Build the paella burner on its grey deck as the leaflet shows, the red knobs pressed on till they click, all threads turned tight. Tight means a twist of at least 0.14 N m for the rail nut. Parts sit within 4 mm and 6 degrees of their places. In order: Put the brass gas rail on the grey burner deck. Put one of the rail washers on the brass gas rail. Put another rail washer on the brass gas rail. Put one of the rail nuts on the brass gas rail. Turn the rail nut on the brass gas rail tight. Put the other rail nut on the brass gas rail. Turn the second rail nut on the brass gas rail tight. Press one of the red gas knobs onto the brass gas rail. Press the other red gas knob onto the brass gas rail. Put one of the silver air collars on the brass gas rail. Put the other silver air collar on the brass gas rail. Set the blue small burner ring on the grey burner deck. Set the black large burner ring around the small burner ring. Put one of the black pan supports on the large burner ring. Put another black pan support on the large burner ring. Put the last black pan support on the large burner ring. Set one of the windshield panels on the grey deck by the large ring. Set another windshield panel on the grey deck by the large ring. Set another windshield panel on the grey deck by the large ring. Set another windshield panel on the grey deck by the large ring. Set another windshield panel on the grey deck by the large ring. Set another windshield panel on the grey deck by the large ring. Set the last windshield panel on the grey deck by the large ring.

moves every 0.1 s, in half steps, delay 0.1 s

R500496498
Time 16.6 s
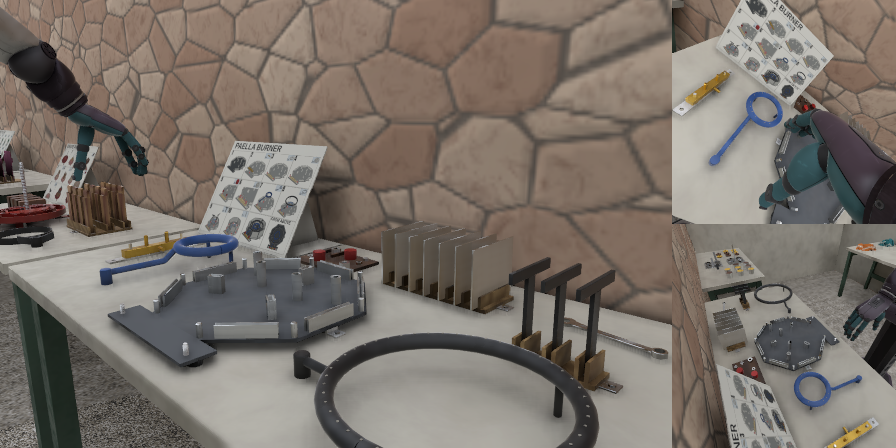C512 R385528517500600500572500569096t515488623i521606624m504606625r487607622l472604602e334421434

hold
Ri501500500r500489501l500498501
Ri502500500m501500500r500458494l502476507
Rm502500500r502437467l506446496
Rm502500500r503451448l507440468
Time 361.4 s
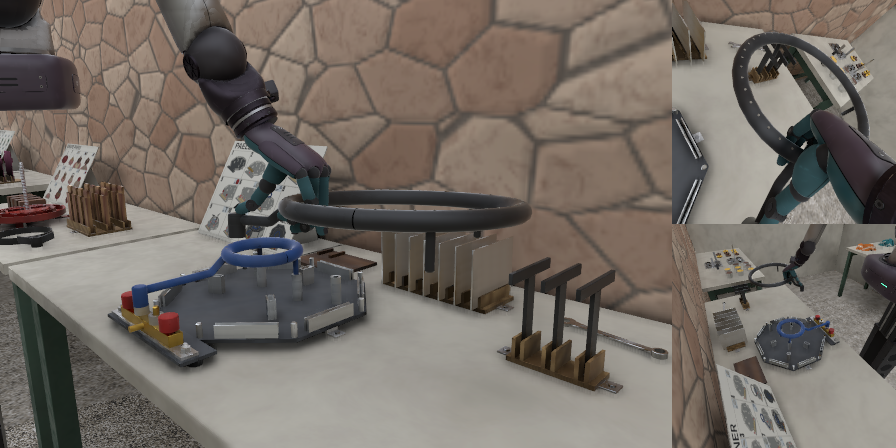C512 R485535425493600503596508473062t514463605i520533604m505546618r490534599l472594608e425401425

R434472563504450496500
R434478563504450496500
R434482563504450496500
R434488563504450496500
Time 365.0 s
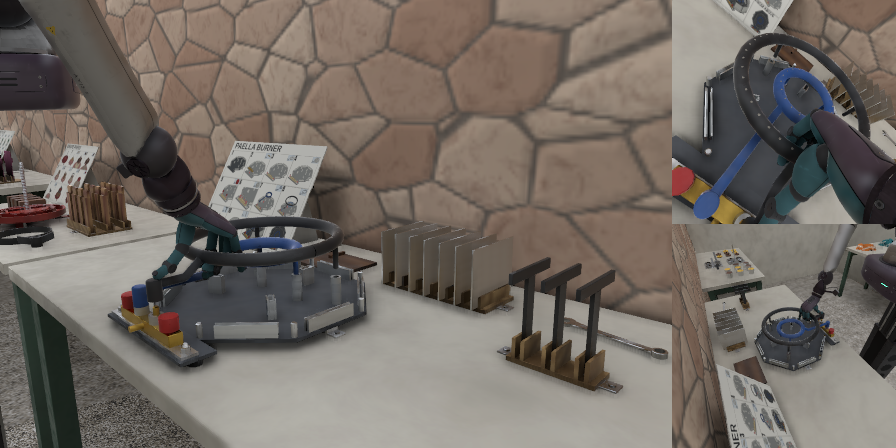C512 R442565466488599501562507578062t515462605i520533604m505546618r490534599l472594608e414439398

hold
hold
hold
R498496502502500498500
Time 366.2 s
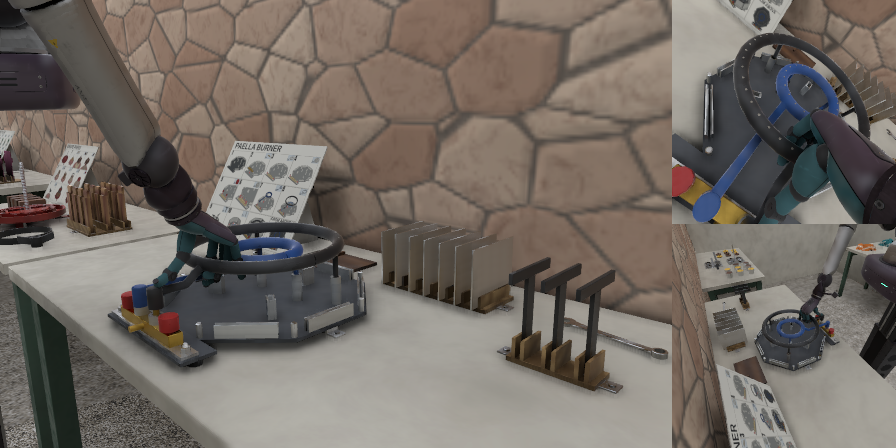C512 R442569466487599501562507578062t515463605i520533604m505546618r490534599l472594608e414442397

R500508502498498502500
R500512502496500504500
R500512502496500504500
hold
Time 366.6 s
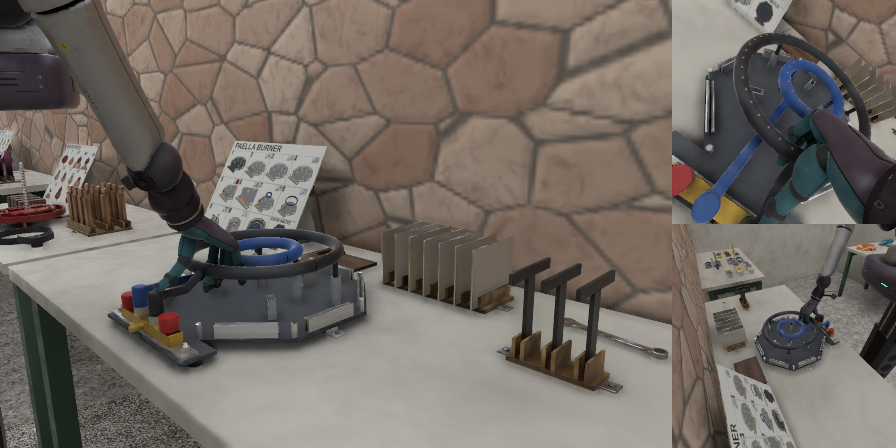C512 R442571466485599499561510579062t515463605i520532604m505546618r490534599l472594608e418442400

Ri500504500r500504506
Ri500506501
Ri500506501r500502503
Ri500505501r500499499
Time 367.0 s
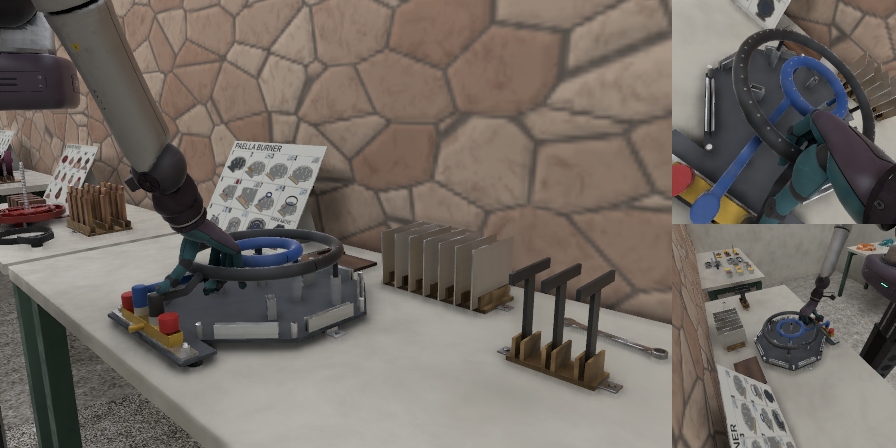C512 R442572466484599498561512578063t515463605i519534602m505546618r490537603l472594608e420442401

R498500502i500501501
R498502502498500502500i500497500r500499499
Ri500497501m499510506r499507507
Ri501510508m500511505r499510508
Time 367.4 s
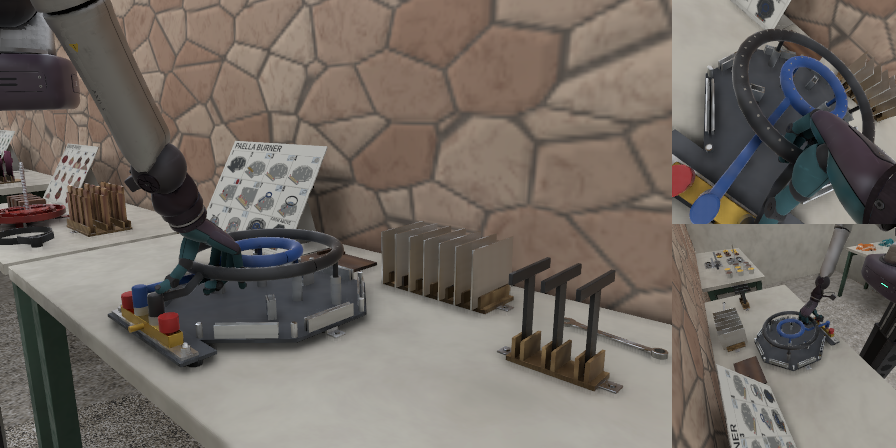C512 R442572466484599498561512578064t515463605i519537604m505546618r490536602l472594608e420442402

Ri501510508m500510504r499510508
Ri501510508m500509502r499511507
Ri500511507m500510502r499511506
Ri500511506m500508501r499512506
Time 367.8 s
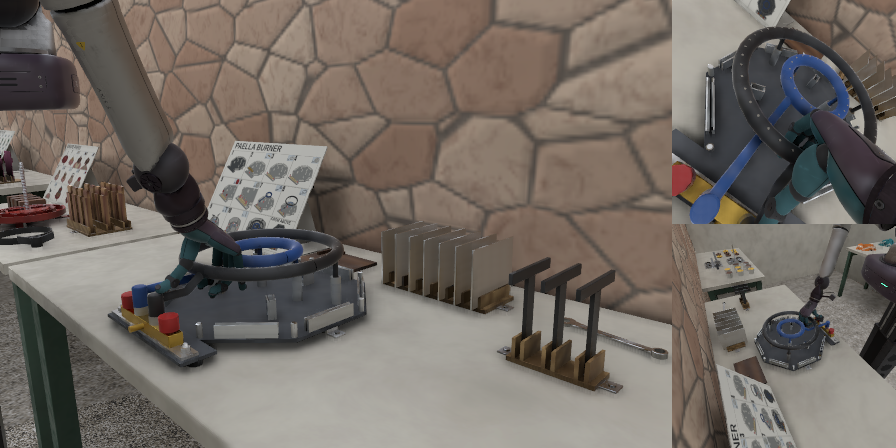C512 R442572466483598497561513578075t515463605i520545612m504559624r489548613l472594608e422441403

Ri500509505r499512505
Ri500506503r499511504
Ri500504503r500508503
Ri500504503r500504502
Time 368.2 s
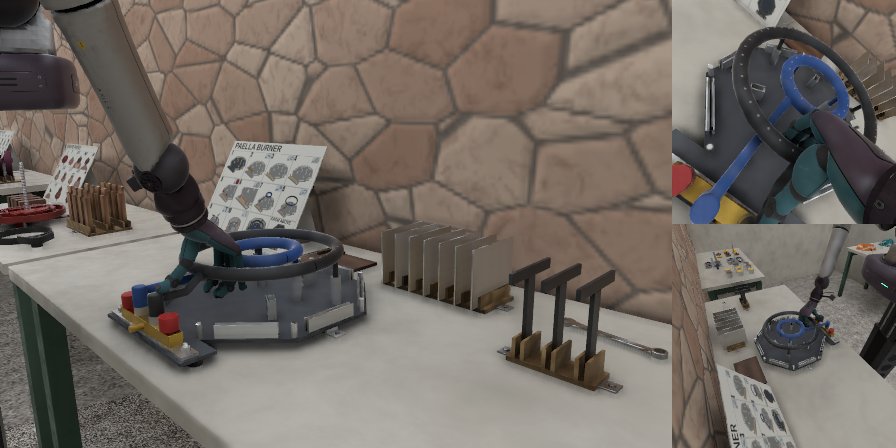C512 R442572466483598497561513578085t515463605i521558619m504567625r488564620l472594607e422441403

Ri500503502
Ri500504502
Ri500504502
Ri500503502
Ri500503502
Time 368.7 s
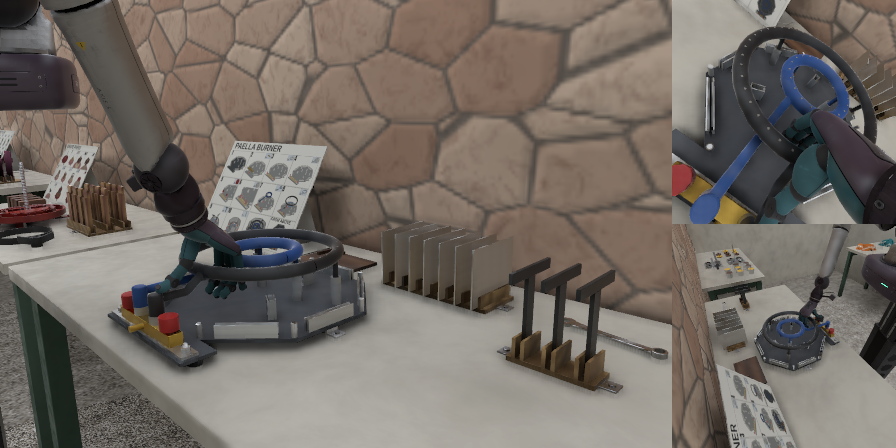C512 R442572466483598497561513578088t515463605i521565624m504567625r488568622l472594607e422441403

R498496502
R498480502
R498460502
R498438500
R498424500
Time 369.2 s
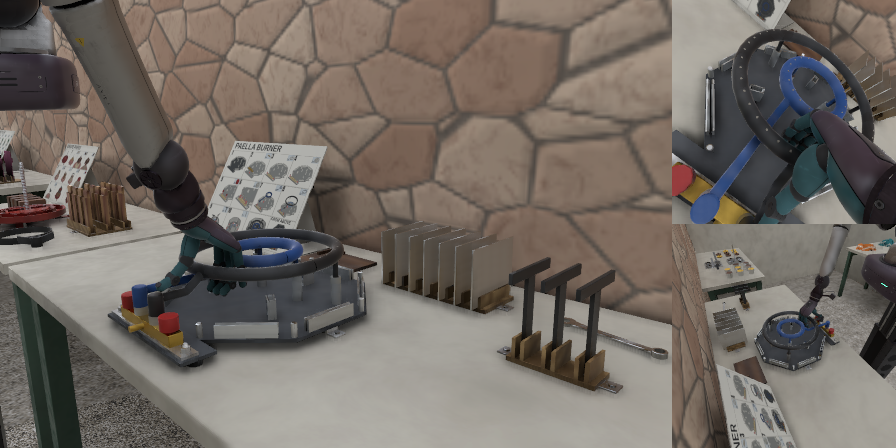C512 R442570466483598497561513578089t515463605i521567625m504567625r488568622l472594607e422439403

R506420499500506500500
R518420500500516498500
R544414497500536498500
R572404495500554496500e494404537
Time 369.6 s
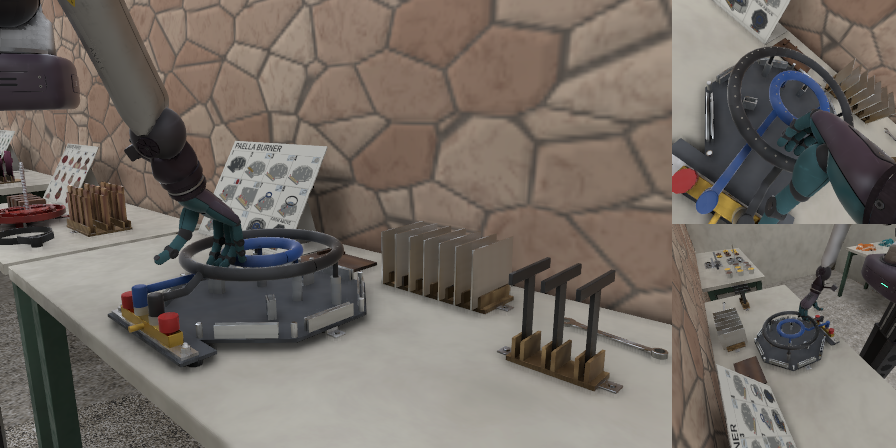C512 R443558466483599498563513576088t515464606i521567625m504567625r488568622l472594607e419428404

R598392492499572494500
R614388490499584492500
R624398489497594490500
R630416489497598490500
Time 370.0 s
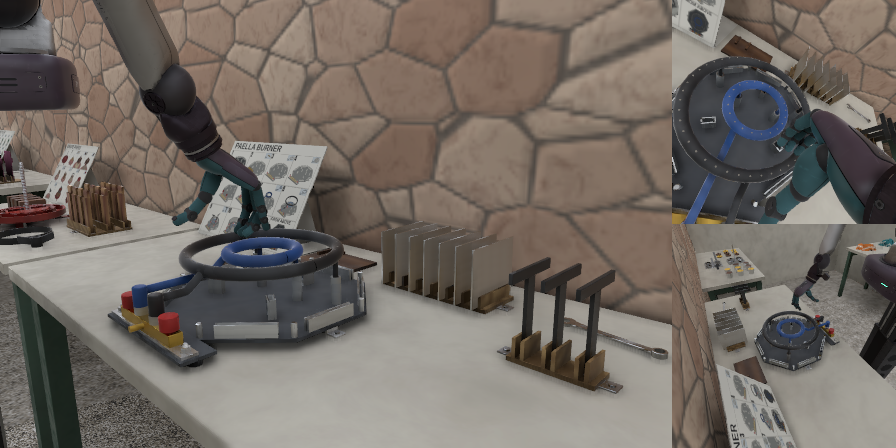C512 R456543465485599503585511551088t515464606i521567625m504567625r488568622l472594607e419412411

R636444490495600490500
R636468490493600493500
R626486491493594493500e579480663
R612496492493584495500e570498652
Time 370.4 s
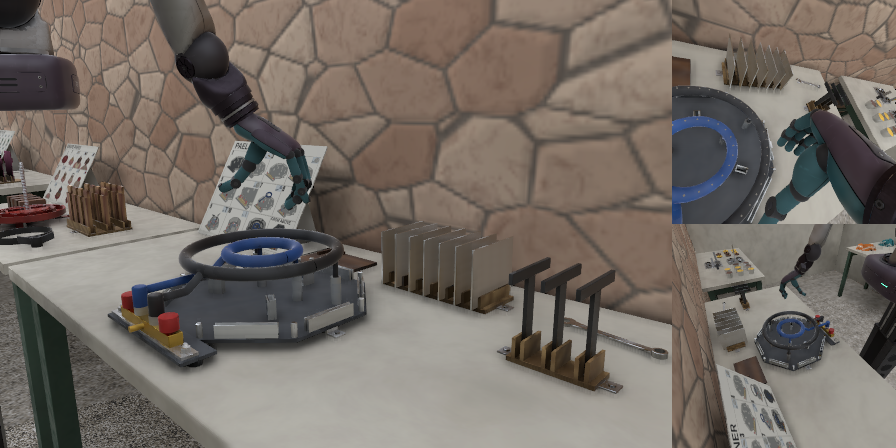C512 R477533463492599507600508500088t515464606i521567625m504567625r488568622l472594607e428399433

R582504496493562495500
R554510496496542496500
R528510497
hold
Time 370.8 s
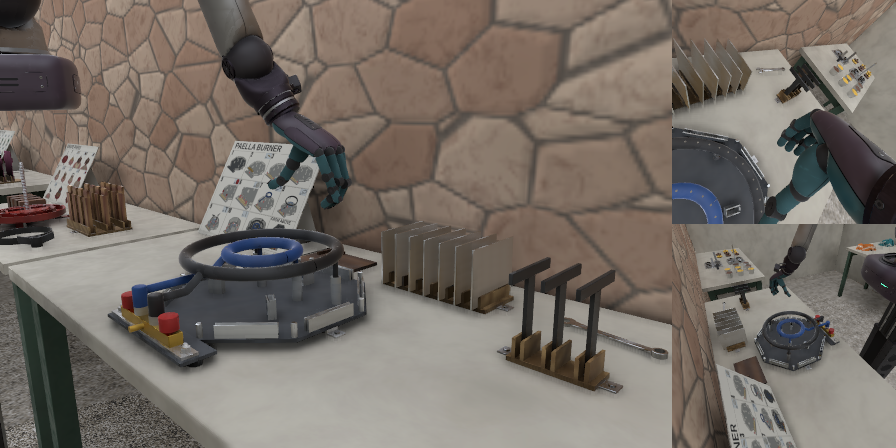C512 R493534462497600506592505462088t515464606i521567625m504567625r488568622l472594607e437399452

R504500500498504500500
R500498500
R498498500
hold
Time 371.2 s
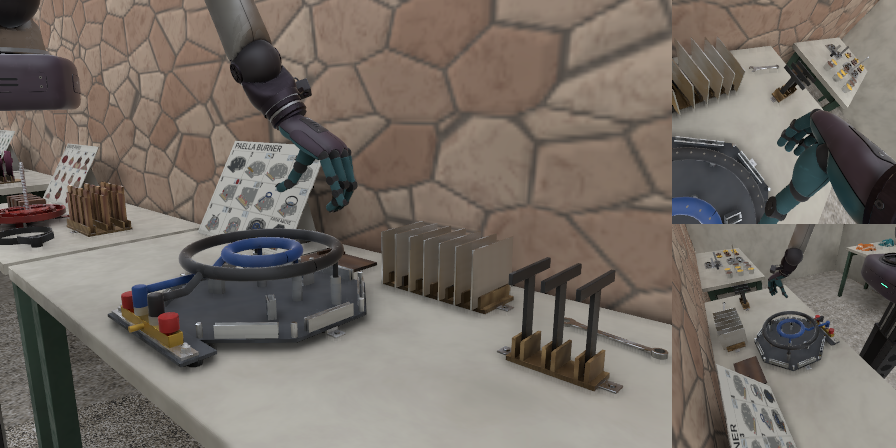C512 R495534462497600506590505458088t515464606i521567625m504567625r488568622l472594607e439400455

hold
hold
hold
R498498498
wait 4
Rt500502502i501506501m500503501r500499499
Rt501508508i501518502m500512502r501488493l501493502
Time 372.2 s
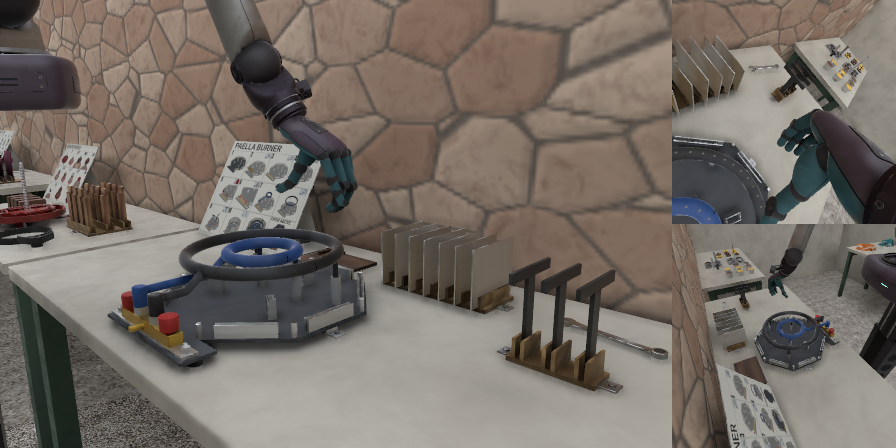C512 R495535462497600505590505458089t515464606i521567626m504567625r488568622l472594607e439400455

Rt502515513i502526501m501526502r501477477l504466500
Rt503519514i502530498m502528501r502475458l507447478
Rt501514508i502520497m502526498r500487456l505459455
Rt498509504r501498474l502483457
